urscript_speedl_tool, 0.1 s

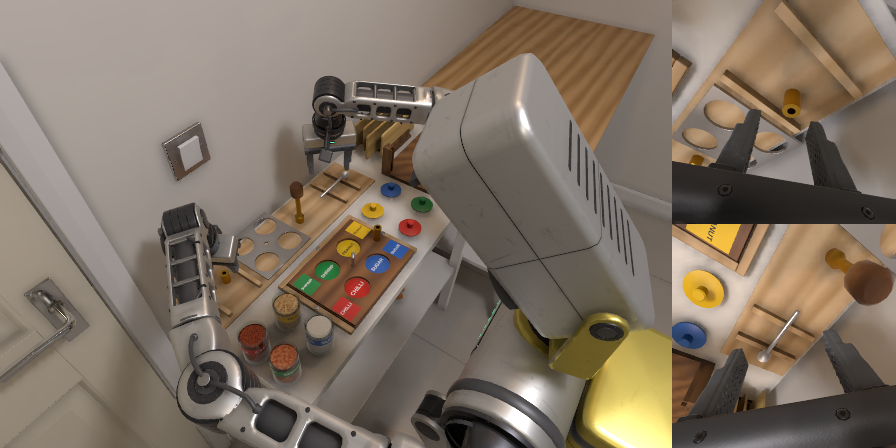R -28 634 791, -3 98 21, -99 0 -16, 72. L -249 704 552, 3 95 32, -100 1 9, 44. Base. Camera 777, -1 72 69, 100 2 0

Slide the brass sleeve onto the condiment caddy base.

speedl(in_tool([0.000, 0.000, 0.000, 0.00, 0.00, 0.00]), a=5) # right
rq_move(88) # right
speedl(in_tool([0.010, 0.012, 0.050, 0.00, -0.05, 0.03]), a=5) # left
rq_move(154) # left
set_base([0.000, 0.000, 0.00])
